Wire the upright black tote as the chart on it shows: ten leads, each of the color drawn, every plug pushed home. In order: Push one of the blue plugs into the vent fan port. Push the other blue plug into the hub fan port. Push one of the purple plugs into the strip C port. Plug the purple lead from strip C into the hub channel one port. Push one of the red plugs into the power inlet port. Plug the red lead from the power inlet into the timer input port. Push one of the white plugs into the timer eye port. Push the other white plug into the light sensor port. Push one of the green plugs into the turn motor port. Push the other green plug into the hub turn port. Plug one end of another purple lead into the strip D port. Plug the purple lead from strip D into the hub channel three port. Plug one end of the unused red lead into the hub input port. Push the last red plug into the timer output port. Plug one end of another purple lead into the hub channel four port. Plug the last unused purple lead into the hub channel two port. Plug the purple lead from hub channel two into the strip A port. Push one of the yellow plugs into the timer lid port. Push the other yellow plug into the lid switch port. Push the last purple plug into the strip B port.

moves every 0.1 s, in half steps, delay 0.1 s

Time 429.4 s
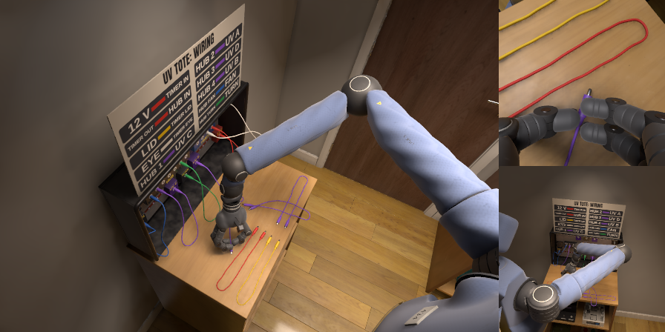C552 R500782375503593463407488464000t500487658i515508660m485509660e590651437

Rt500510494i500492496m500492496
Ri500494497
Rt500510494m500490496
R499498496
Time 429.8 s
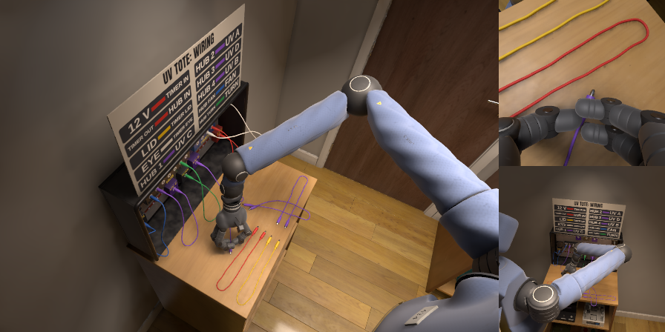C552 R501782375503593463407488464000t500488658i515502657m485510659e590651437

Ri500498499
hold
hold
R500492498
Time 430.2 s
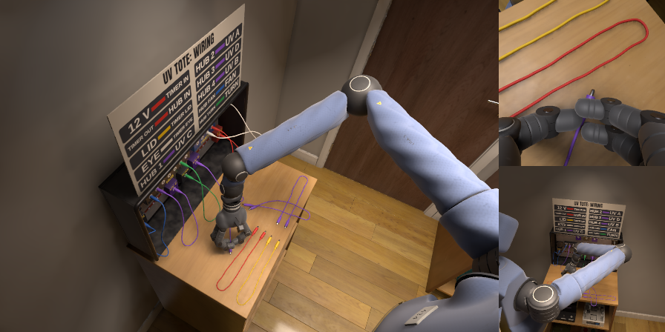C552 R501782375503593463407488465000t500489658i515502657m485510660e590651437

R500482498
R501472496t500507496m500494497
R501464496t500504498i500500501m500496499
R501456496t500502499i500502502m500498500
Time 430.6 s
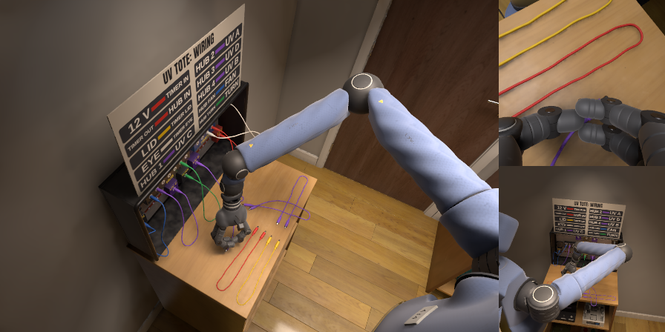C552 R501778375503593463407488464000t500491658i515502657m485507659e591649437

R500452498
R500468498t500502499i500500501
hold
hold
